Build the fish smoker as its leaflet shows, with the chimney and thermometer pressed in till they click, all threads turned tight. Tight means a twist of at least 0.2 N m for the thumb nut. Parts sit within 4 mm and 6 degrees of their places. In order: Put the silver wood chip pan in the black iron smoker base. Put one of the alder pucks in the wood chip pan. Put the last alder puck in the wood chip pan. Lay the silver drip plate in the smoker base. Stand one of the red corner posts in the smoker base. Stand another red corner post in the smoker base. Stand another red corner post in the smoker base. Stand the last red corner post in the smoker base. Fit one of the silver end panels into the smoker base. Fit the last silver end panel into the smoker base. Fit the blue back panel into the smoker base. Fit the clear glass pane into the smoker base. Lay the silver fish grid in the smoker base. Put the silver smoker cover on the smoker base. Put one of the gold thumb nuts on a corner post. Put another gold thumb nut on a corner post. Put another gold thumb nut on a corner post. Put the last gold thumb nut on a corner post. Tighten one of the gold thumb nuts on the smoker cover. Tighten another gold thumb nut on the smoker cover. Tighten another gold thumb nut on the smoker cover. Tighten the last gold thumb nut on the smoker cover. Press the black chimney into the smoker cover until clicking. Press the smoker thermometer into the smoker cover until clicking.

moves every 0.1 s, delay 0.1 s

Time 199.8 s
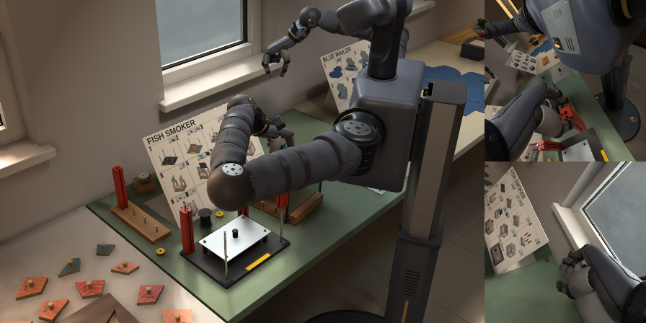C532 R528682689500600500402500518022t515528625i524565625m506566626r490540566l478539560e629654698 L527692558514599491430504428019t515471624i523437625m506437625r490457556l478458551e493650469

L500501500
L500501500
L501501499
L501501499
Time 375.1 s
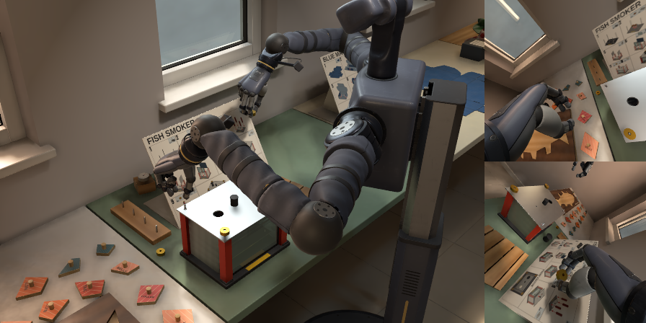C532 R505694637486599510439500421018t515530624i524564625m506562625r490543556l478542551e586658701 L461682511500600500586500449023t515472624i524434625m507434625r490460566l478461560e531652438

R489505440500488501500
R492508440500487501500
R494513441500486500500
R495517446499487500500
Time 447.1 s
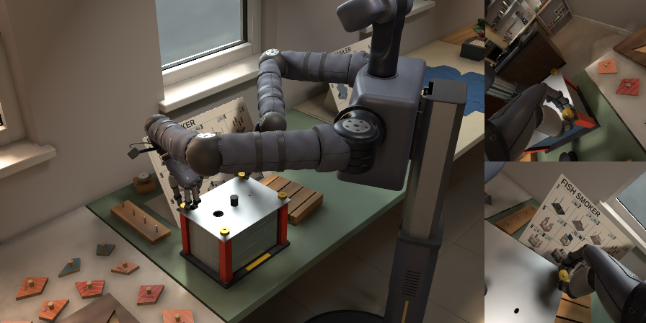C532 R498719587500600499435500576017t515531624i524562626m506563625r490543556l478542551e523658648 L459719549500600500432500573018t518471624i524438626m506438625r490457555l478458551e480652504

R501500501500512500500 L501500501500512501500t497486496
hold
hold
R501500501500493500500t503512497i498495498m500495498 L500500501500493501500t497489497i499506498m500505498
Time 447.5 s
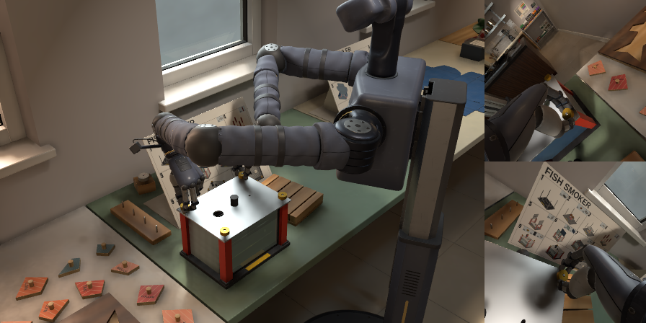C532 R498719587499600499447500585017t515531624i524562626m506563625r490543556l478542551e522652643 L459719549500600500444500583018t517471624i524438626m506438626r490457555l478458551e480648506

R501500501500486500500t501505499i499498499m500498499 L500500501500486501500t499496499i500502499m500502499
R500500501500477500500t500499500i500501500m500501500e505490514 L501500501500477500500t501501500i500499500m500499500
R500500501500469500500t499498500i500501500m500502500 L501500501501468500500t501502500i500498500m500499500
R500500501500460500500t498497500i500503500m500503500e512484528 L500500501501459501500t501503500i500497500m500498500e502504487
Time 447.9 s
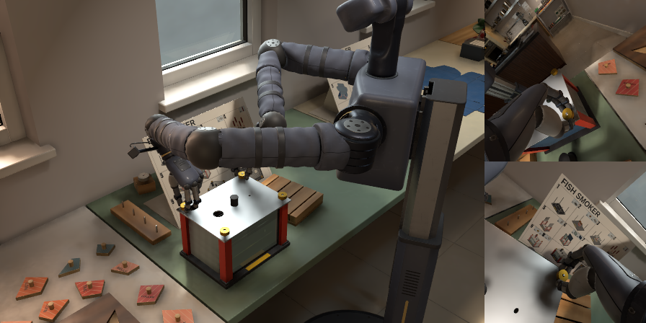C532 R498719587500600500426500568020t516529625i524563626m506564626r490543556l478542551e523649646 L459719549500600500424500565020t516472624i524437626m506436626r490457555l478458551e480649505

R501500500500452500500t498497500i500504500m500504500 L500500500500453500500t501504500i500496500m500496500
R501500500500448500500t499494500i500507500m500506500r500499502l500499501e523486542 L500500499500449500500t499505500i499492500m500493500r500501502l500501501
R501500501500446500500t500496500i500505500m500504500r500498506l501498505 L500500499500447500500t499503500i499494500r500502506l501503503e508502465
R501499501499446500500r500499505l500498504 L500500499500446500500t498501500r500502504l501502506
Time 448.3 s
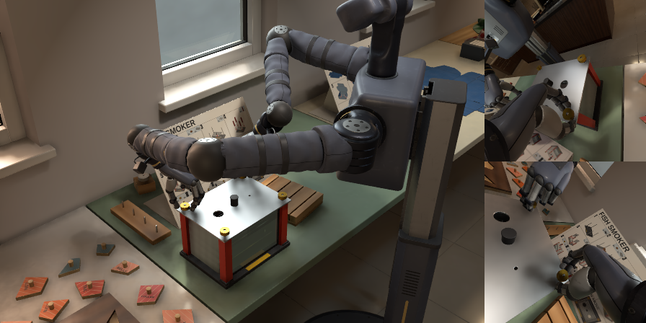C532 R498719587500600500400500503030t515524625i524569626m506570625r490542557l478541551e530643660 L459719549500600499400500499031t517476624i524430626m506431626r490457557l478458551e481652497

R501499500499447500500r500499503l501498506e525483528 L500500499501447500500i500500499r500502507l500501504
R500500500499454500500r500498504 L501500499501455500500t499500500l500500502
R500500500499462500500l501499504e509488505 L500500499501463501500i500501500m501500500r500501505l500500502e515496467
R500500500499466499500e501459481 L500500499500467501500r500500502
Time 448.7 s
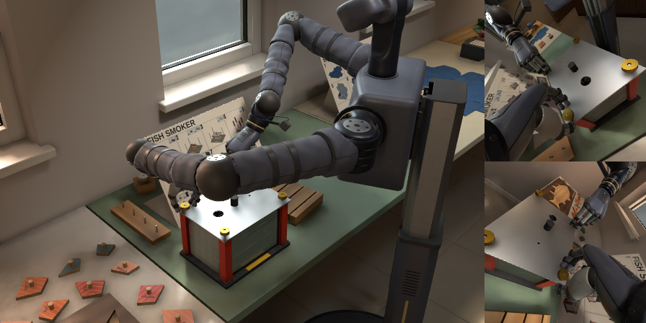C532 R499719587500600501424501435033t515523625i524571625m506570625r490540563l479539558e539635671 L459719549500600500426500432033t515477624i524429625m506429626r490460564l478460556e487652480

R499499501499473500500r500500502e497454472 L500500500500473500500
R497499501500481501500e498486489 L501500499501480500500l500500502
R498500499500483500500r500501501 L501500499501483500500
R499500501500478500500r500501501e502554528 L500500501500479500500
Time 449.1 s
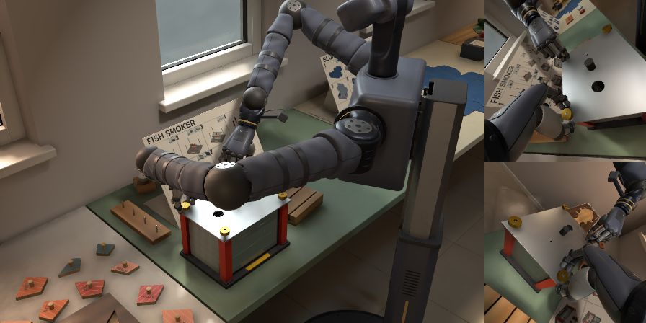C532 R498719587500600501453501412033t515523625i524571625m506570625r490539565l479539559e539624666 L459719548500600500457500410033t515477624i524429626m507429626r490460566l478460558e492650470

R500500502499472500500e503569528 L500500502499472501500l501501501
R501500502499469500500e500566514 L500500501500469501500
R500500500500468500500 L501500499501469500500
R500500499501468500500 L501500498500469500500
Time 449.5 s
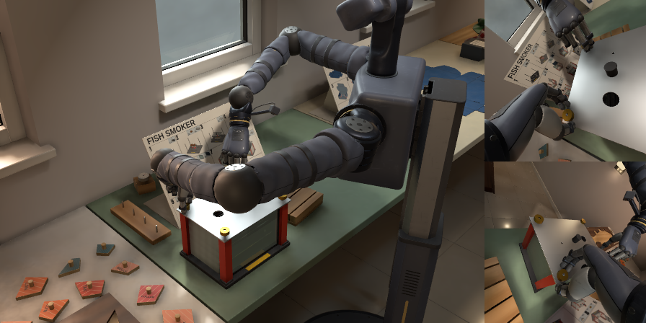C532 R498719588501600500492500400033t515523625i524571625m506570625r490540566l479539559e540649675 L459719549500600500497500400032t515477624i524430626m507429626r490460566l479461560e497648463

R500500499500468500500 L500501498500468500500
R499501500500469500500 L500501500500469500500
R499501501500470500500 L501500501500470500500e506503493
R499500500500470500500 L501500501500470500500e504515494
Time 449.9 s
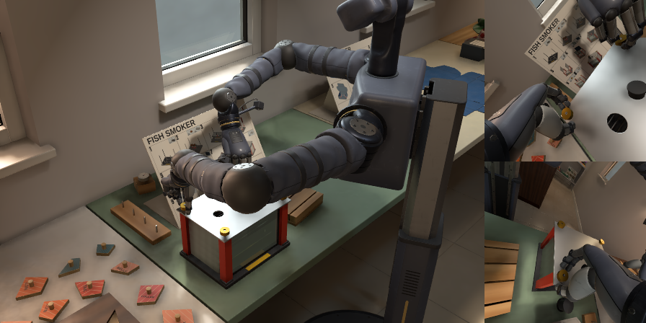C532 R498719587501600500539500408033t515523625i524571625m506570625r490540566l479539559e535658669 L459719549500600500542500409032t515477624i524430625m507429626r490460566l479461560e501644459

R500500499500467500500 L500501500500467500500e501522497
R500500499501464501500e483500470 L499500499500464500500e498523502
R500500499501463500500 L499500500500462500500
R499500500501463500500e485495468 L499500501500461500500
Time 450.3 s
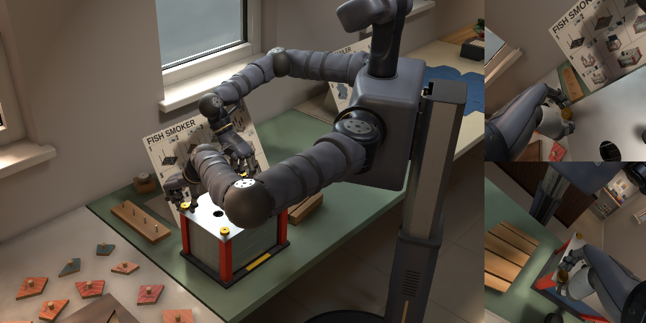C532 R498719587500600500579500439033t515523625i524571625m506570625r490540566l479539559e528660659 L459719549501600500581500441033t515477624i523430626m507429626r490460566l479461560e502652458

R500501500500466500500e488491472 L500500501499465501500
R500499500500473500500 L500500500499473501500m499503499
R500499500501483500500 L501500500500483500500m499504499
R501500500501493500500 L501500500500492499500m499505498
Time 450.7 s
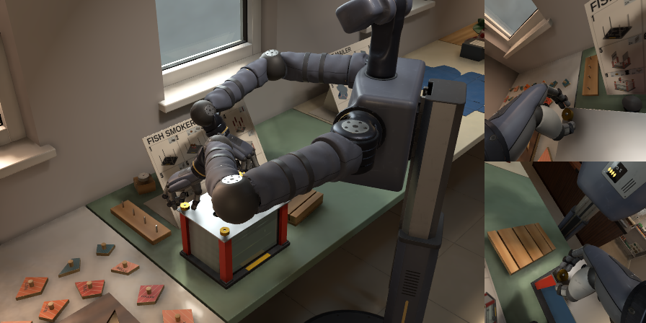C532 R498719587500600500598500480033t515523625i524571625m506570625r490540566l479539559e523658647 L459719549500600500598500483034t515477624i523430626m507426626r490460566l479461560e496655465

hold
Lm500505498
Lm500504499
R500500500 Lm500499501
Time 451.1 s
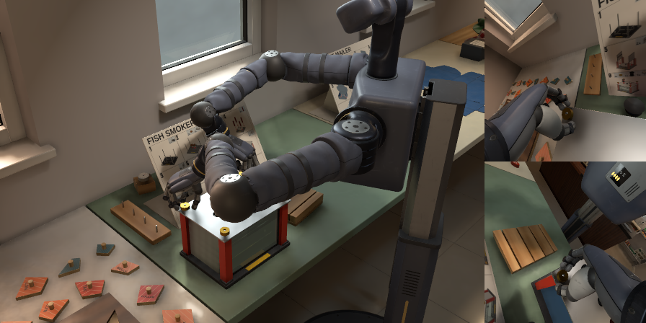C532 R498719587500600501599500483033t515523625i524571625m506570625r490540566l479539559e523658645 L459719549501600500599500487031t515477624i523430626m506431624r490460566l479461560e494655466

Rt500504500i500496500m500496500 Lt500497500i500504500m500501501
Rt500506500i500495500m500495500 L500499500500501500500t500496500i500506500m500503501
R500500499500501500500i500495500m500495500 L501499500t500495500m500505500
Rt500505500i500494500m500495500 L501499500500502500500t500496500i500506500m500505500
R500500500500502500500t500505500i500495500m500495500 L501500500500503500500t500496500i500506500m500505500
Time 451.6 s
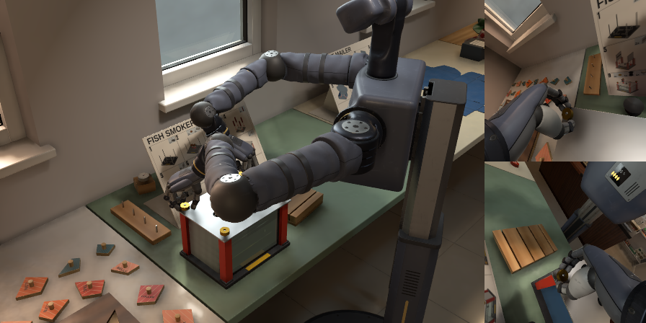C532 R498719587500600501598500482024t515528625i524566625m506566625r490540566l479539559e523658645 L459719549501600500599499486024t515473624i524435626m506434625r490460566l479461560e495655466

R500500500500507500500t500505500i500499500m500495500 L500500500500507500500t500496500i500501500m501500500
R500500501500513500500t501503499i499497499m500498499e503498509 L501500500500512500500t500499500i500503499m500502499
R500500501500521501500t501508497i499494498m500497498r500500498l500501499 L501500500500520500500t500494498i499506498m500504498r500500499l500500499
R500500501500528501500t502510497i499493498m500495497r500500497l501500497 L501501500500528500500t500489496i499509497m500507497r500500497l500500497
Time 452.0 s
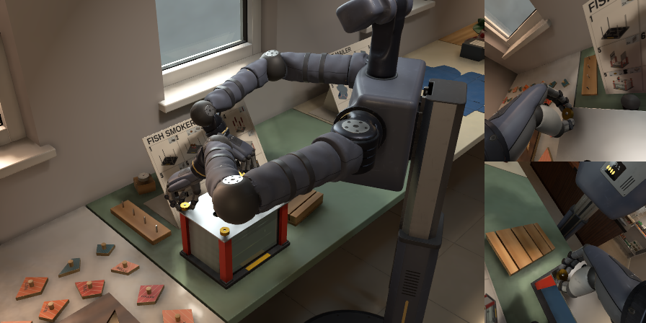C532 R498719587501600501596500472019t514530625i524565626m506563626r490540566l479539559e523658647 L459719549501600500597499475021t516471625i524436626m506435626r490460566l479461560e496654464

R500500501499534500500t502511497i499493498e512501528 L501501499500534500500t501486496i498510497m500508497l501500497
R500500501499537500500t503512497i498493498m500494498r500500497l501500497 L501500499500537500500r500500497
R501499501500537500500t504513496i498492498m500493497r500500497l501500497 L501500500500537499500t500488497r500500497l501499497
R501499501500536500500e517496529 L501500500501536499500m500506498
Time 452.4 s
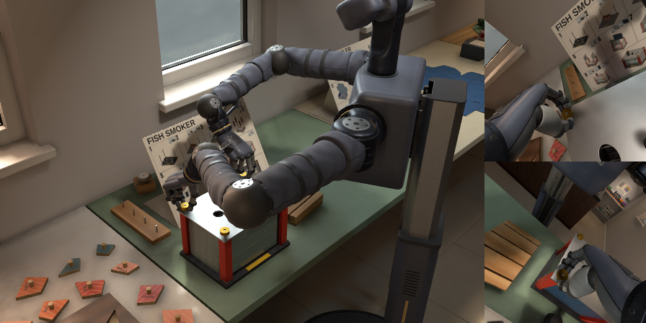C532 R498719587500600501572500431017t513531624i524564625m506563625r490540563l479539557e528658659 L459719549500600499575499433018t516470624i524437626m506437625r490460563l479461557e501653458

R500499500499534500500t505513496r500500497l500500498 L501500500501534500500r500500497l500500498
R501499500499534501500l500500498e516490523 L501500499501533500500r500500497l500500498e497498505
R501499500500534501500t505512497m499494498r500501497 L501500500500534500500e492503508
R501499500500533500500t505510497i499494498m499496498l500501498 L501500500500535500500
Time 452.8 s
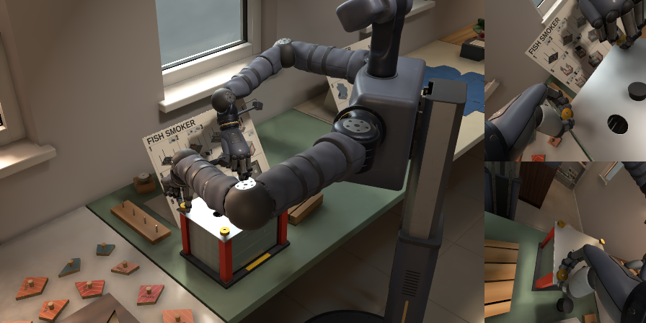C532 R498719587501600500528500404017t513531624i524563626m507562625r490540559l479539554e535655670 L459719549500600500532500405018t517470624i524437626m506437625r491460559l479461554e502653458

R501499500499532500500t505511497e511477511 L501500500501533500500t498487496r499499499l500499498
R501500500499531500500t505510497r499501499e508464505 L501500500501531500500
R501500500500531500500t505512497m500496499l500501499e504476500 L501500500500531500500e487509518
R501499500500529500500t506513496i498493498r500501499e500454487 L501500500500529500500i499508498r500499499l500499499
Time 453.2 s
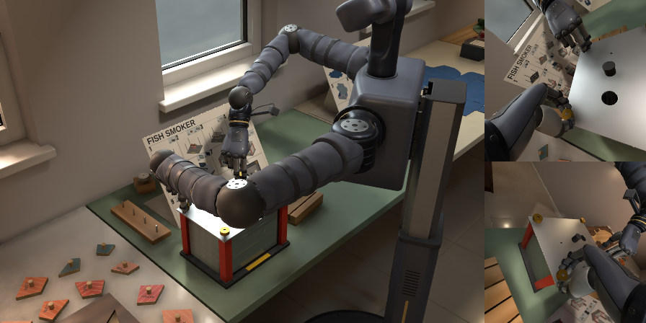C532 R498719587501600500480500402017t513530624i524563625m506562624r490541557l479540552e540645675 L459719549500600500484500401018t517470624i524438626m506438625r490460557l479460552e497656463

R502500500500525500500t507514496m500495498r500501499l500501499e498455483 L501500500500525500500
R502500499501523500500m500494498r500501499l500501500e500487495 L501500500500523500500
R503500498500527500500t509513497r500502499l500501500e503527513 L501500500499527500500t496487496m500504499r500498499
R502500499500533500500t511514496e502548517 L501500500499533500500
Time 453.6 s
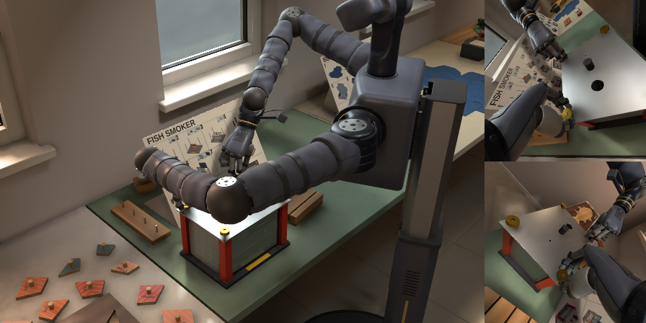C532 R498719587501600501445501417017t510531624i524562625m506562625r490542556l478541551e540632672 L459719549500600501447501415017t518470624i524438626m506438625r490459557l478459551e492659470

R501500500500539500500 L501500500500538501500
R499500500500546500500 L499500501500544501500e482497539
R498500500500551500500t505513496m500491496 L498500502500550500500t493488496i499505498
R498500501500553500500 L498499503499552500500e485494544
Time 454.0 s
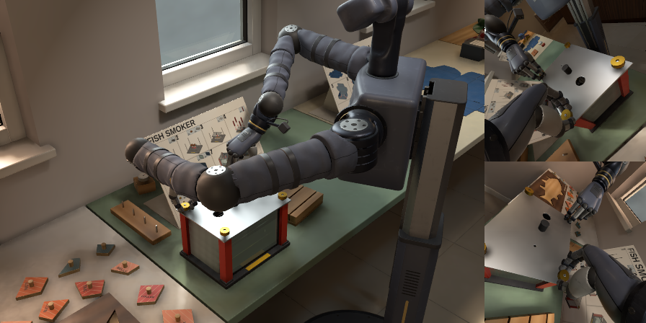C532 R499719587501600500409501459017t515531624i524561625m506565626r490543556l478542551e539649674 L459719548500600500410500456015t520469624i523441625m506438625r490457556l478459551e485659483

R499500503501554500500t500511497i499497499m500490496 L499500503499552501500t490489496m501506497
R500500503501553500500e474508454 L500499505500552501500e492491532
R500500503501550500500e478505457 L500499507500550501500t495490498i500505499e493486528
R502500505501544500500t500511497m498488496e483499464 L501499508500545501500e496480523
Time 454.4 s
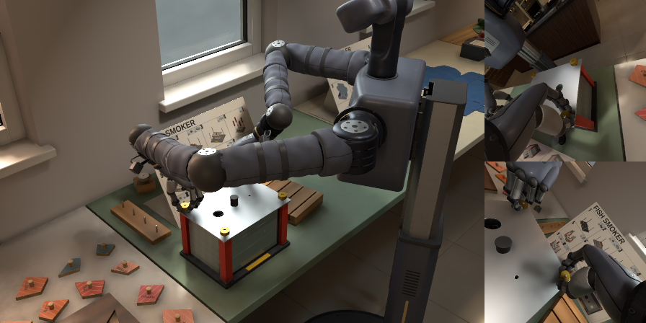C532 R498719586500600499407500535014t518533624i523559624m507565626r490543556l478542551e527655657 L459719547501600500405500531010t523465622i523443624m506438625r490457556l478459551e481657498

R503500505500537500500m498487495e488489469 L502498509500538501500e498484516
R503500505501528499500i499500500e492486476 L503498508500528501500t491495498i499503499m499507498e499488510
R504500504501520499500t502512496i500499500m500488495e495494485 L503498507500520501500e500488507
R503500503500511499500 L503498507500511501500
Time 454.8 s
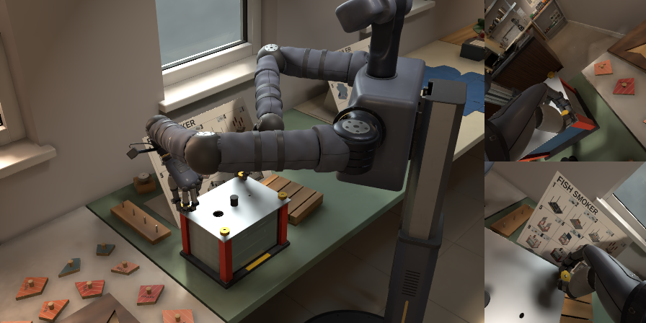C532 R497719586499600500439500579016t516531624i523559624m506565626r490543556l478542551e522652644 L458719548501600500436500577003t528459622i523444624m506439624r490457556l478459551e480650504

Rm499489496 L503498507
Rm499488495
hold
R502499502500500500500 L502499502500500500500
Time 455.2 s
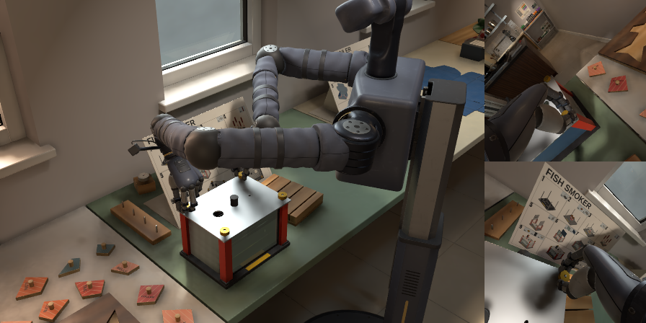C532 R497719586499600500447500585016t515531624i524559625m507565626r490543556l478542551e522652642 L458719548501600499443501582002t528459621i523443625m506440625r490457556l478459551e480649505

hold
hold
hold
R502499501500500500500 L502499501500500500500
hold
